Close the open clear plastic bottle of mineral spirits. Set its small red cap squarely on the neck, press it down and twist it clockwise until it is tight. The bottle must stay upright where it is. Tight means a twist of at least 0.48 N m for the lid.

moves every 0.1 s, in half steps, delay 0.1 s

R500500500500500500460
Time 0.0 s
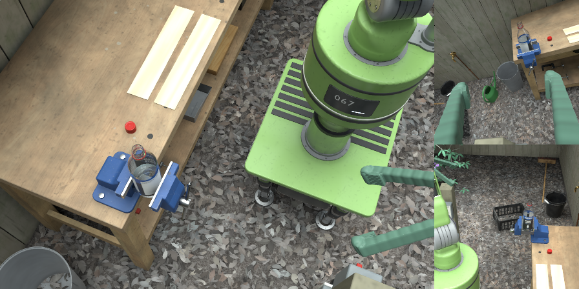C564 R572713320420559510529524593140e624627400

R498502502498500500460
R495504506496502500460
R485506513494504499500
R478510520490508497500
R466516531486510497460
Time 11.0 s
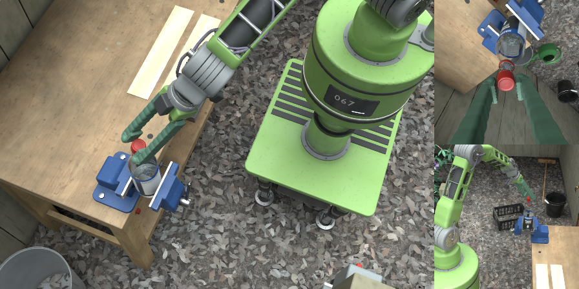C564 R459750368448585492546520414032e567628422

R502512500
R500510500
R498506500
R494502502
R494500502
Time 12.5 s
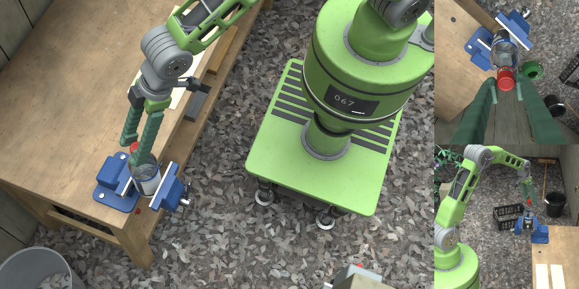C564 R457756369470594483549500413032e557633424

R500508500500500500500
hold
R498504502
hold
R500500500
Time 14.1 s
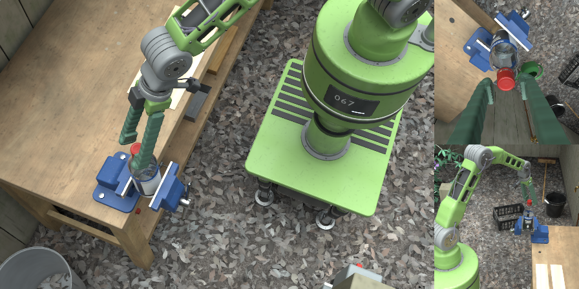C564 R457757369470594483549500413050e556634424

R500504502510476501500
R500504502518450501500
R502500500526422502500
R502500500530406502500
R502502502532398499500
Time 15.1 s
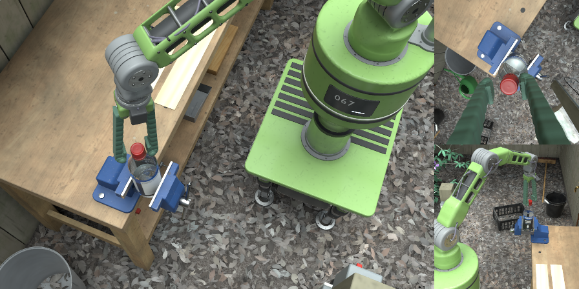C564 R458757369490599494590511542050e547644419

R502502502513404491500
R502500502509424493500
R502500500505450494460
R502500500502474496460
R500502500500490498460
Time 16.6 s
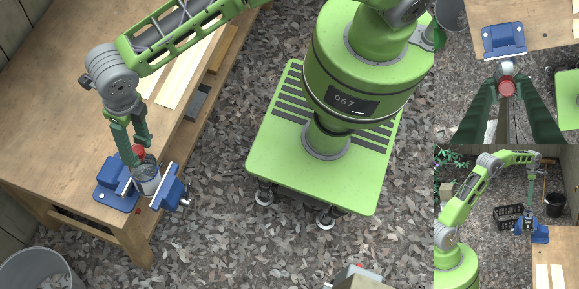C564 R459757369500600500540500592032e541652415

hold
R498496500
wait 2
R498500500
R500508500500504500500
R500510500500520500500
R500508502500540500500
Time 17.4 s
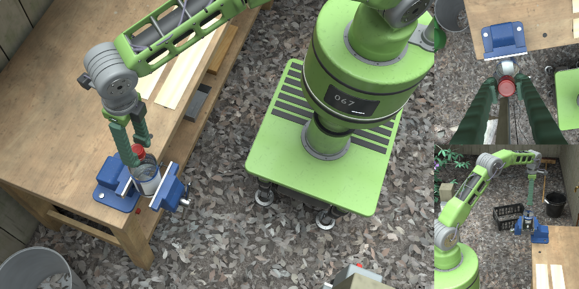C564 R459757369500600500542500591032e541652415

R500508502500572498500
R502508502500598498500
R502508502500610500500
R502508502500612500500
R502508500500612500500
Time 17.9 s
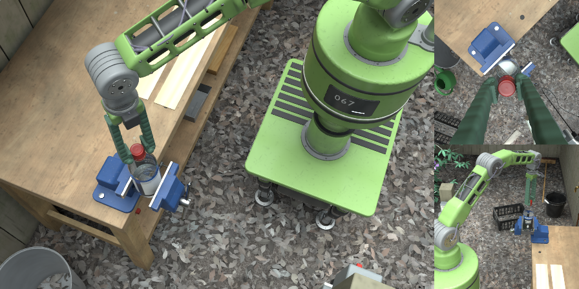C564 R459758370500600500594500533032e541652415

R502508500500612500500
R500508500500612498500
R498508500498612498500
R498508500498612500500
R496508500500612500500
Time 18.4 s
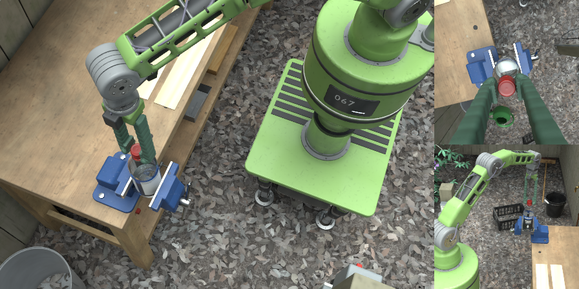C564 R459758370500600500576500435032e541651415

R496508500500612498500
R494508500498612498500
R492508501498612500500
R490508501498612500500
R488506501498612500500
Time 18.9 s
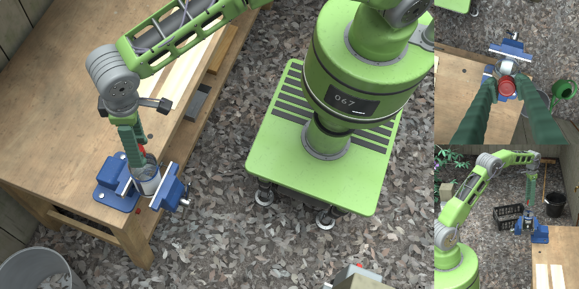C564 R459758370500600501482501402032e540653415

R486506501496612500500
R484506501496614502500
R482506501498614504500
R480506502498612504500
R480506502498610504500
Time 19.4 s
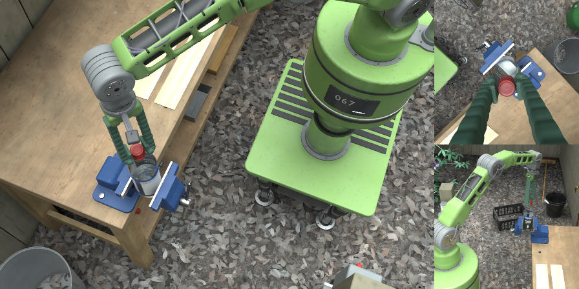C564 R459758369502600501406502467032e539655415

R478506504500604506500
R478506504500596506500
R478506504500588506500
R476506506500580506500
R476506504502570504500
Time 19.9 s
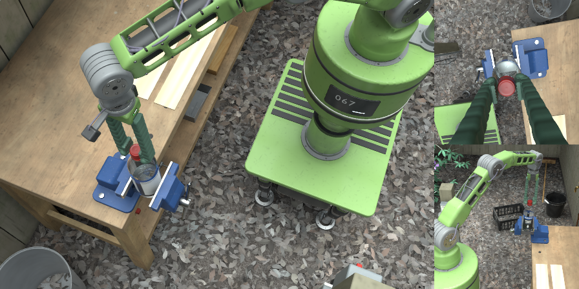C564 R459758369502600499415502552033e539655415

R476506506502560504500
R478506506500538504500
R479504508500518504500
hold
hold
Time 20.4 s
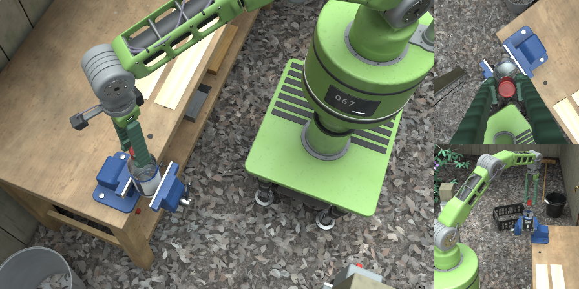C564 R458758369501600500436501577033e539655415

R490502505500502502500
R498500500500500500527
R500500500
R500500500
hold
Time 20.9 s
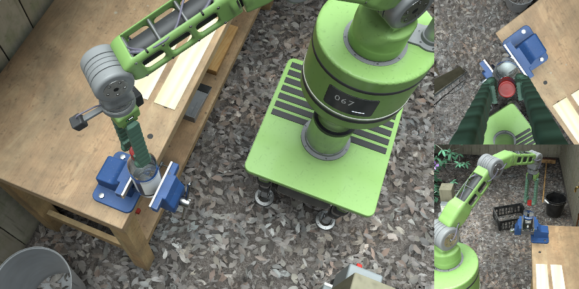C564 R458758369501600500435501576033e540654415

hold
hold
hold
hold
R500498500
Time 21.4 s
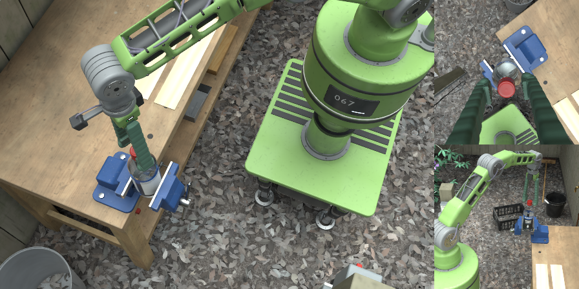C564 R458758369501600500436501577060e540654415

R500492500498500502500
R502482500496498504500
R504466502495498508500
R506452503493500515500
R515440509492498519500
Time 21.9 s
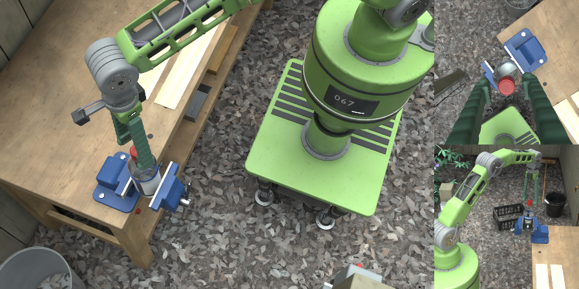C564 R459753369496600497435500576060e546646418

R525434514490498521500
R534436519488498521500
R542444525490498521500
R542456525491498517500
R540468521493498515500
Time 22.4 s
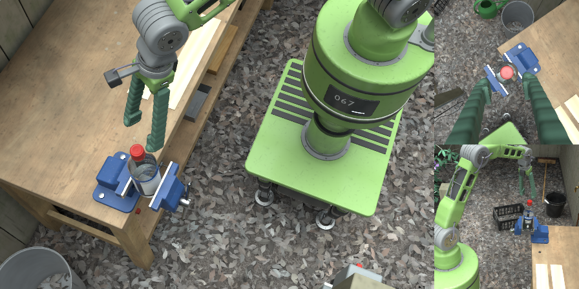C564 R467737374476596487434494575060e568624431

R527482516495500508500
R517490511498500504500
R506496505
R502500500500500500500
hold
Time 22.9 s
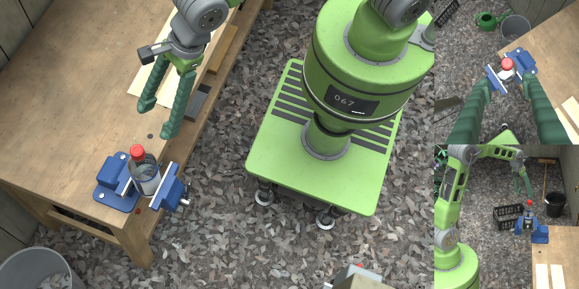C564 R473733377470594483434492575060e576620435

hold
hold
hold
hold
R500502500
R500502498
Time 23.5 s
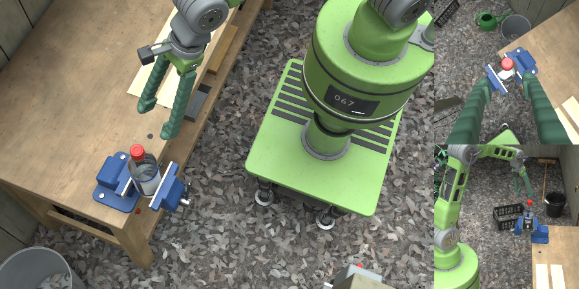C564 R473733377470594483435492575060e576620435

hold
hold
hold
hold
hold
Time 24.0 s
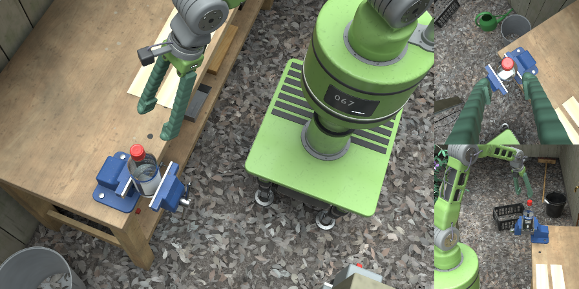C564 R473733377470594483435492575060e576620435

hold
hold
hold
hold
hold
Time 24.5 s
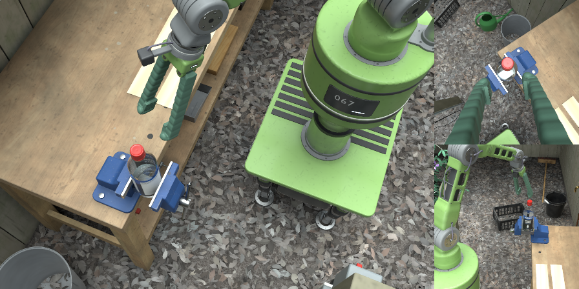C564 R473733377470594483435492575060e576620435

done
